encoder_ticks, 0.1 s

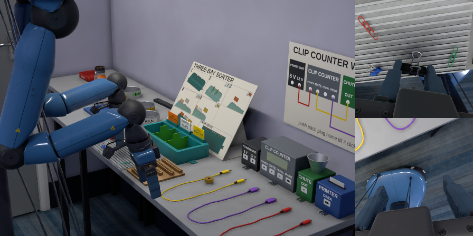R joints 6 -27 137 1 -98 -6, 303 -235 139, 21 0 -98, 0 -100 0, 94. L joints 14 -12 114 0 -101 -21, 349 280 64, 0 0 -100, -12 -99 0, 40. Torso joints 761. Base. Camera -109 -1547 851, 33 88 -35, 94 -35 0
2120,1736,3606,2062,936,1978,94,2202,1906,3340,2050,898,1814,40,761,0,0,2048

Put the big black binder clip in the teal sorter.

2120,1737,3606,2062,936,1979,94,2203,1909,3356,2050,878,1814,38,761,0,0,2048
